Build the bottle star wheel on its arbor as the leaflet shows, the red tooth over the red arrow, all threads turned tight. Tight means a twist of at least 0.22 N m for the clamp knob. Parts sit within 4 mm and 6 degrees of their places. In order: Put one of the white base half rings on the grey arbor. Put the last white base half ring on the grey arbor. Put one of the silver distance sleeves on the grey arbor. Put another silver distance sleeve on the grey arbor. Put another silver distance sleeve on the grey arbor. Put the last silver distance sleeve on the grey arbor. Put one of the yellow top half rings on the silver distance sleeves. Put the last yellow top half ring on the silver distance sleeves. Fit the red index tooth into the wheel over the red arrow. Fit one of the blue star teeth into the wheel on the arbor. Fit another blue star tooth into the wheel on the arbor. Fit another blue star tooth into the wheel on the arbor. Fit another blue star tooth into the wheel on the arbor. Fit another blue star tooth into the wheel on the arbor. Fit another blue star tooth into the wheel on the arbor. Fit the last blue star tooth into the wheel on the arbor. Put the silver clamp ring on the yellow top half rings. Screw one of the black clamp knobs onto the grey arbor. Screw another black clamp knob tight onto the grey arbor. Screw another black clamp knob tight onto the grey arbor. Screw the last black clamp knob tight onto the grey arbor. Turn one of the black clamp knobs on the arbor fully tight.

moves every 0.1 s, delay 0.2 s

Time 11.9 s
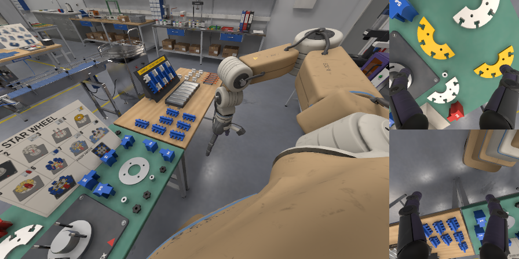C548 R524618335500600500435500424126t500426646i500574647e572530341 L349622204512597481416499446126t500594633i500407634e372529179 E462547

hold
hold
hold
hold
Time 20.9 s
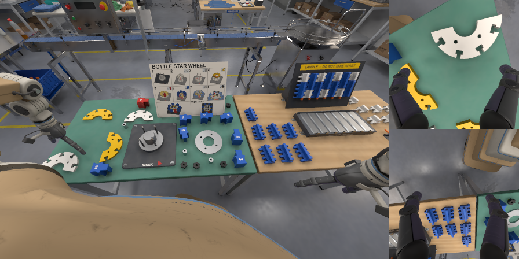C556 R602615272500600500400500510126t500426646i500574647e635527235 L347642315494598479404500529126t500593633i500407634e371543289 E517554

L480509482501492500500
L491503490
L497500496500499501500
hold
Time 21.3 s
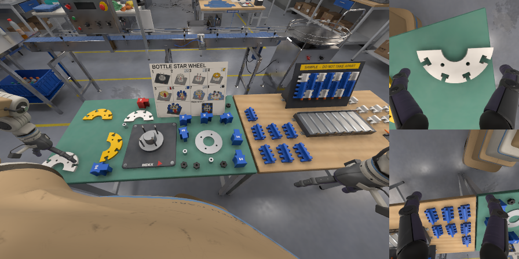C556 R602615272500600500400500510126t500426646i500574647e635528235 L335648305497598479401500514126t500593633i500407634e370548287 E517554

L501498499
L501499499
L501507500
L502515500
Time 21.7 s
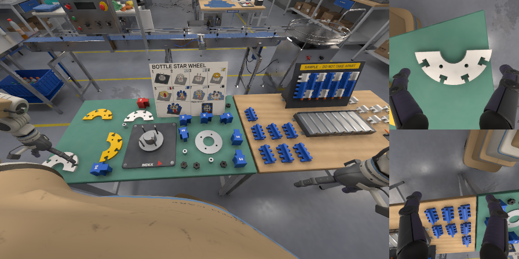C556 R602615272500600500400500510126t500426646i500574647e635528235 L335648304497598479401500514126t500593633i500407634e370548287 E517554

L501517499
L501514499t500495504i500506505
L501508499t500489509i500513509
Lt500489508i500511508
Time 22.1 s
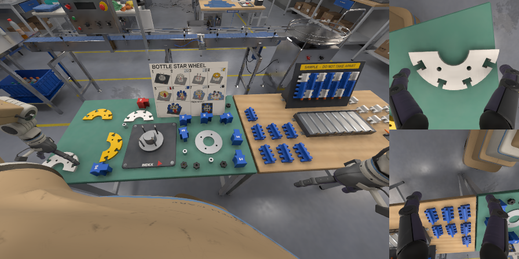C556 R602615272500600500400500510126t500426646i500574647e635527235 L335655305497598478401500514126t500593633i500407634e372552289 E517554

L500499499t500488508i500513508
Lt500498501i500505502
Lt500495502i500511505
Lt500492503i500517506
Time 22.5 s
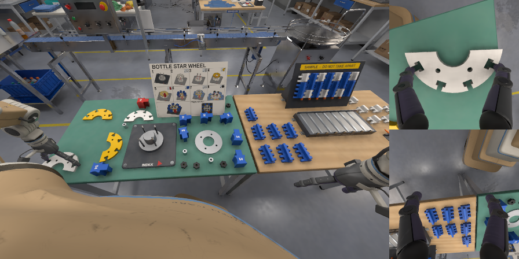C556 R602615272500600500400500510126t500426646i500574647e635527235 L335656305497598478401500514126t500586640i500414640e373554289 E517554

Lt500491504i500517507
Lt500489505i500518507
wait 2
L501490500
L504482500500502500500
L514479500500510500500
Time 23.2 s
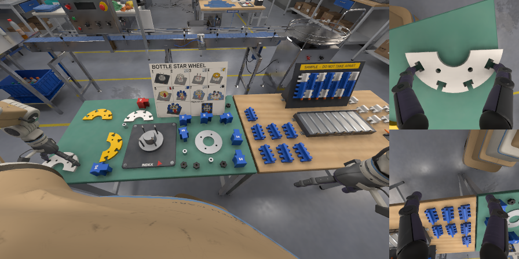C556 R602615272500600500400500510126t500426646i500574647e635527235 L335656305497598478401500514126t500585640i500416640e373554289 E517554

L526478502500519500500
L541476505500530500500
L552475507500540499500
L555476508499543499500
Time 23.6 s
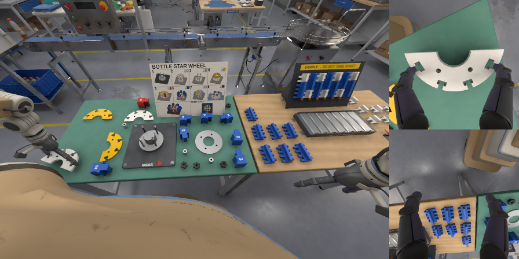C556 R602615272500600500400500510126t500426646i500574647e635527235 L343648306492598480406499534126t500585640i500416640e368546283 E517554

L556477509499544500500
L557478509499544500500
L557479508499544499500
L558479508499545499500
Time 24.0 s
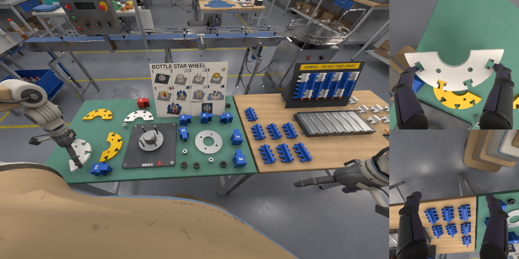C556 R602615272500600500400500510126t500426646i500574647e635527235 L366638311481598489446499584126t500585640i500416640e364542276 E517554

L557480507499544499500
L557481507499544499500
Re499500501 L556482507499544499500e522485535
L556485507499544500500e528480538
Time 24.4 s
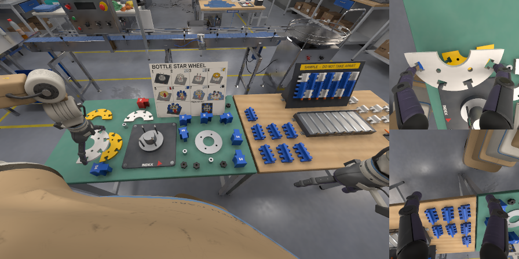C556 R602615272500600500400500510126t500426646i500574647e635527235 L390629316478598503511499599126t500585640i500416640e367541283 E517554

L556488508499544500500e531482537
L556493507499544499500e533489533
L555496507499544499500e532491529
L554498508499543499500
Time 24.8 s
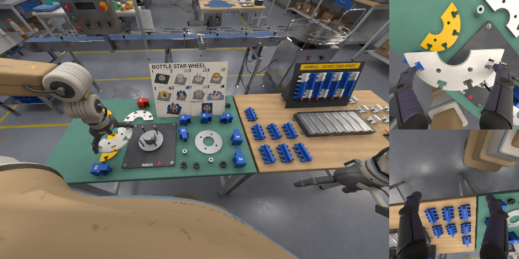C556 R602615272500600500400500510126t500426646i500574647e635527235 L414624321484597516570500572126t500585640i500416640e378534298 E517554

L550499508500540499500
L537504505500529499500
L523508502500518499500
L509507500500508499500
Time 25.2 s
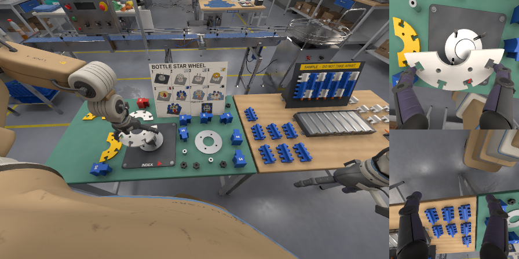C556 R602615271500600500400500510126t500426646i500574647e635527235 L436624325496598522598501518126t500585640i500416641e391532310 E517554

hold
hold
L500498499
L500498499499500499500
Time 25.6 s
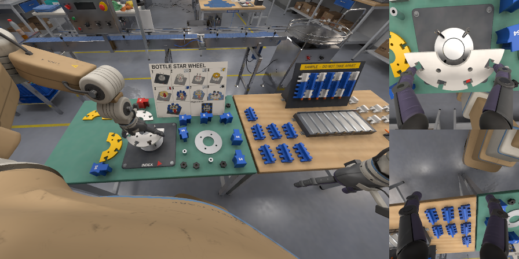C556 R602615271500600500400500510126t500426646i500574647e635527235 L440626325498598522600500507126t500585640i500416640e395534313 E517554

L500500500495500500500
L499501500491499500500
L500501500491499499500
L500502499494500499500
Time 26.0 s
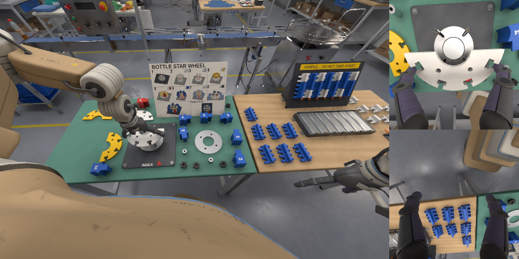C556 R602615271500600500400500510126t500426646i500574647e635527235 L440627325499599515600500507126t500585640i500416641e394534312 E517554

L500503499497500500500
L499504499
hold
L500500499500500500500
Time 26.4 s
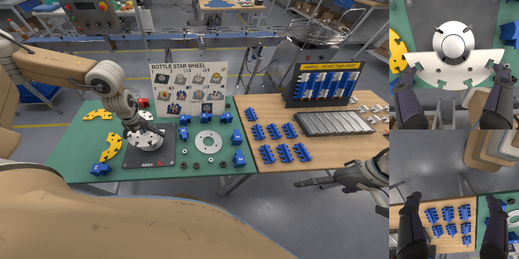C556 R602615271500600500400500510126t500426646i500574647e635527235 L440629325499600509600500507126t500585640i500416640e394534312 E517554

hold
hold
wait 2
L499498498
L498499498
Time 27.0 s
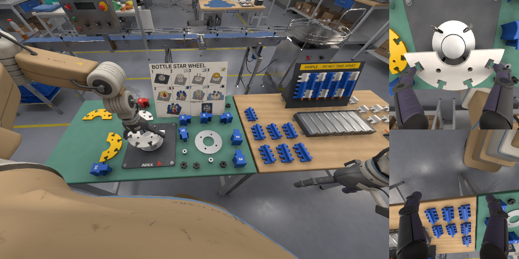C556 R602615271500600500400500510126t500426646i500574647e635527235 L440629325499600509600500507126t500585640i500416640e395535312 E517554

hold
hold
hold
L500508499
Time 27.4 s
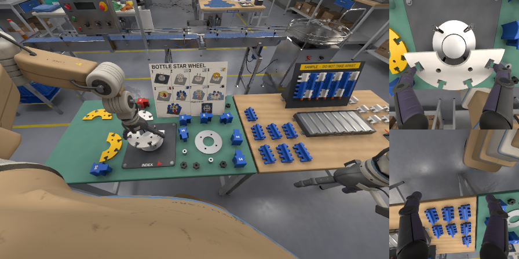C556 R602615271500600500400500510126t500426646i500574647e635527235 L440629325499600509600500507126t500585640i500416641e394535312 E517554

L499519499
L499524498
L499526498
L499526498
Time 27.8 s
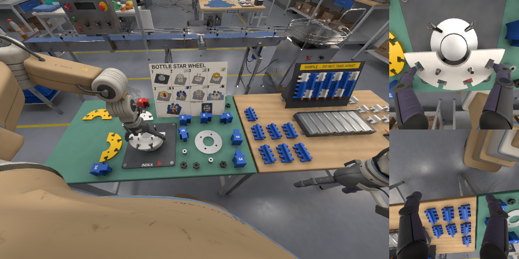C556 R602615271500600500400500510126t500426646i500574647e635527235 L440635325499600509600500507126t500585640i500417641e395538313 E517554

L499524498
L499518498
L499512498e505505502
L499505498
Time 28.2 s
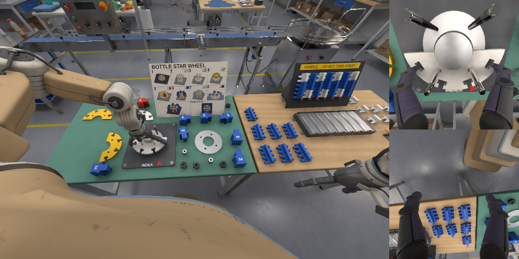C556 R602615271500600500400500510126t500426646i500574647e635527234 L440646325499600508600501507126t500585640i500417641e397544313 E517554

hold
hold
hold
L499499498498500500500
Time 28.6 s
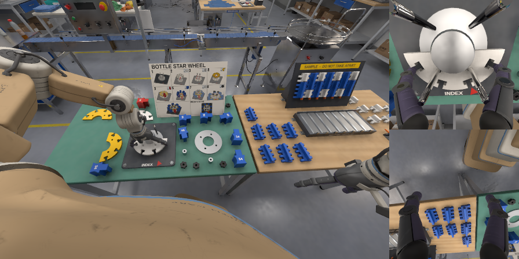C556 R602615271500600500400500510126t500426646i500574647e635527235 L440648325499600509600500507126t500585640i500417641e398545314 E517554

L499498499497500500500
L499499499
L499501499
hold
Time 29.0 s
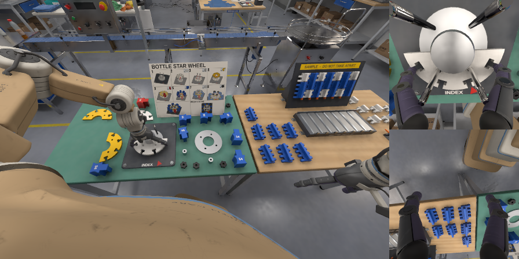C556 R602615271500600500400500510126t500426646i500574647e635527235 L440648325499600507600501507126t500585640i500417641e398545314 E517554

L498501499
hold
hold
L499494499
L499487499
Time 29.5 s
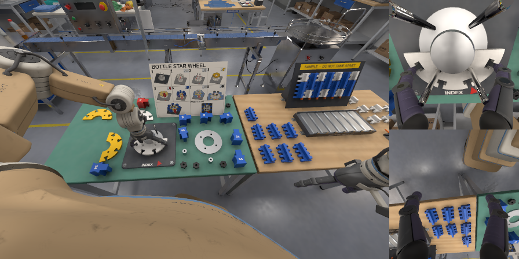C556 R602615272500600500400500510126t500426646i500574647e634527235 L440648325499600508600501507126t500585640i500417641e398545315 E517554

L499483499
L499481498
L499481498
L499481499499500500500
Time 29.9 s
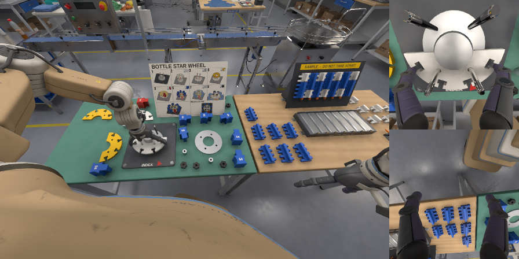C556 R602615271500600500400500510126t500426646i500574647e635527234 L440643325499600507600501507126t500585640i500417641e397542314 E517554

L500482499
L500482498
L500482499
L500482499
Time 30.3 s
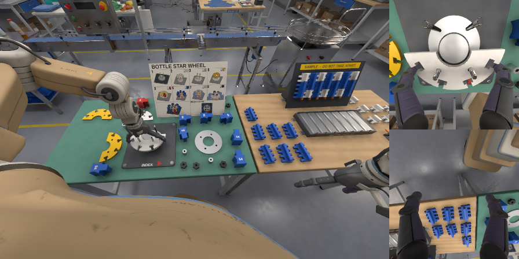C556 R602615271500600500400500510126t500426646i500574647e635527234 L440637325499600506600500507126t500585640i500417641e396539313 E517554

L500482499
L500483498
L499489499
hold
